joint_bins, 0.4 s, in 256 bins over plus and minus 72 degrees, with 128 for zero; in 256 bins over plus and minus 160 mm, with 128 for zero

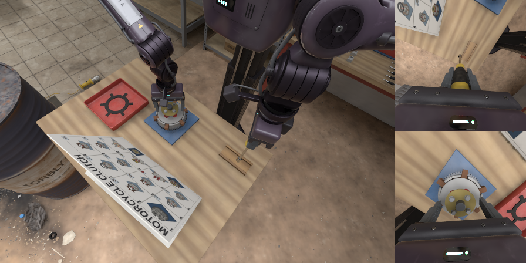R joints 91 27 -121 117 -62 -13 -49, 340 -93 937, 1 0 -100, 71 -71 1, 92. L joints 135 61 -126 133 -80 18 86, 359 247 1142, -1 1 -100, -94 -34 0, 29. Torso joints 861. Base. Camera 611 255 1539, -38 -28 -88, -65 76 4

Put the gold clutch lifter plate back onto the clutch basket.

132 132 130 133 126 131 127 254 128 127 128 128 128 128 129 1 128 128 128 128
